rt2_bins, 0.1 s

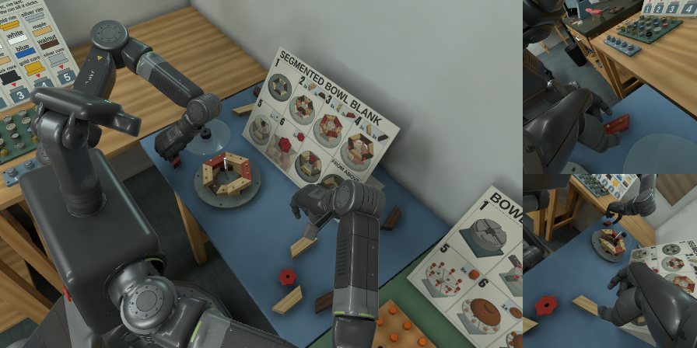R 422 -202 127, 0 0 -100, -3 100 0, 22, tips 15 22 124, 15 73 125, 6 44 74, -10 40 66, -21 39 59. L 304 254 43, 8 27 -96, 98 -21 3, 22, tips 15 -21 124, 15 -72 125, 6 -44 74, -10 -40 66, -21 -39 60. Base. Camera 59 -530 931, 36 50 -79, 80 -59 -1

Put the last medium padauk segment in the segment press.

0 128 128 128 128 128 128 198 128 128 128 128 128 128 128 128 128 128 128 128 128 128 128 128 128 124 128 128 128 198 128 128 128 128 128 128 128 128 128 128 128 128 128 128 128 128 128 128
